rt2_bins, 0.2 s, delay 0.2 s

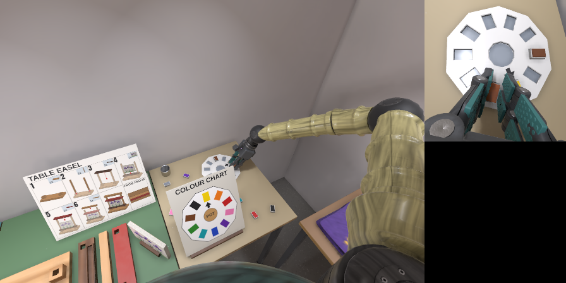R 723 -418 52, 15 41 -90, 93 -36 -1, 19. Base. Camera 126 -34 889, 66 -28 -69, -39 -92 0

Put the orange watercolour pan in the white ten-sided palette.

0 129 128 125 128 128 128 234 128 128 128
